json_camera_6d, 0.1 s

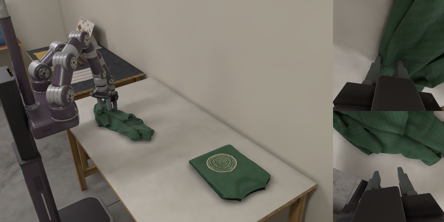R -372 -22 2012, 7 86 50, 95 10 -30, 44. L -370 -12 2294, 6 87 49, -51 45 -73, 38. Base. Camera 1137, -6 -86 -50
{"right": {"position": [-0.372, -0.022, 2.012], "rotation": [0.306, -0.496, 0.812, 0.950, 0.100, -0.297], "gripper": 0.044}, "left": {"position": [-0.370, -0.012, 2.294], "rotation": [0.859, 0.208, -0.467, -0.508, 0.451, -0.734], "gripper": 0.038}, "base": [0.000, 0.000, 0.000]}

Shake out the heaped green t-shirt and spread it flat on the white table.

{"right": {"position": [-0.372, -0.022, 2.012], "rotation": [0.306, -0.496, 0.812, 0.950, 0.100, -0.297], "gripper": 0.044}, "left": {"position": [-0.370, -0.011, 2.295], "rotation": [0.859, 0.208, -0.467, -0.508, 0.450, -0.734], "gripper": 0.032}, "base": [0.000, 0.000, 0.000]}
